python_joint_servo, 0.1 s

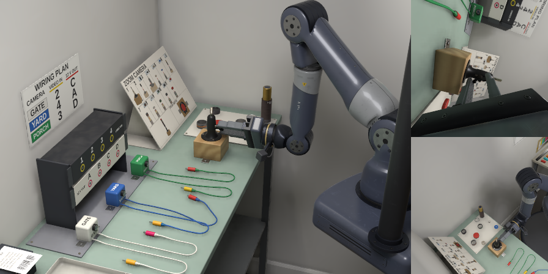R joints -7 61 116 152 88 -122, 533 159 86, 83 56 0, -31 46 83, 30. Torso joints 406. Camera -671 1115 912, 70 -52 -49, -60 -80 0
arm.servo_j([-0.114, 1.073, 2.025, 2.655, 1.531, -2.137])
arm.gripper.move(0.030)
torso.move(0.406)

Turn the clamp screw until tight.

arm.servo_j([-0.115, 1.075, 2.026, 2.657, 1.539, -1.697])
arm.gripper.move(0.025)
